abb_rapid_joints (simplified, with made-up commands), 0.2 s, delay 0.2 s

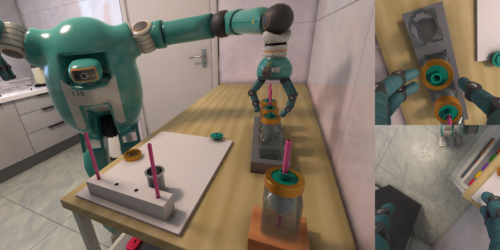R joints 132 75 -99 115 120 -84 -29, 395 -193 302, 0 0 -100, 0 100 0, 126, tips 0 -75 146, 12 74 147, -12 74 147. L joints 70 85 -60 70 -84 85 -139, 492 543 137, 1 0 -100, -78 -62 -1, 58, tips 0 40 145, 12 -36 146, -12 -36 147. Torso joints 467. Base. Camera 981 178 337, -90 20 -38, 25 96 -8
T_ROB_R: MoveAbsJ [132.4,75.1,-99.4,114.8,119.9,-83.7,-29.1], v10, fine, tool0;
T_ROB_R: g_MoveTo 126.1;
T_ROB_R: Set_thumb [0.0,-74.9,145.6];
T_ROB_R: Set_index [11.5,73.6,146.7];
T_ROB_R: Set_middle [-11.5,73.6,146.7];
T_ROB_L: MoveAbsJ [70.1,84.6,-59.8,70.0,-84.5,85.4,-139.3], v10, fine, tool0;
T_ROB_L: g_MoveTo 58.5;
T_ROB_L: Set_thumb [0.0,39.7,145.3];
T_ROB_L: Set_index [11.5,-35.7,146.3];
T_ROB_L: Set_middle [-11.5,-36.0,146.7];
Set_torso [467.1];
Set_base [0.0,0.0,0.0];

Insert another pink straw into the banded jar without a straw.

T_ROB_R: MoveAbsJ [132.4,75.1,-99.4,114.7,119.9,-83.7,-29.1], v10, fine, tool0;
T_ROB_L: MoveAbsJ [71.9,84.0,-59.6,71.0,-85.0,87.0,-135.3], v100, fine, tool0;
T_ROB_L: g_MoveTo 36.2;
T_ROB_L: Set_thumb [0.0,27.1,145.3];
T_ROB_L: Set_index [11.5,-24.8,146.2];
T_ROB_L: Set_middle [-11.5,-24.6,146.7];
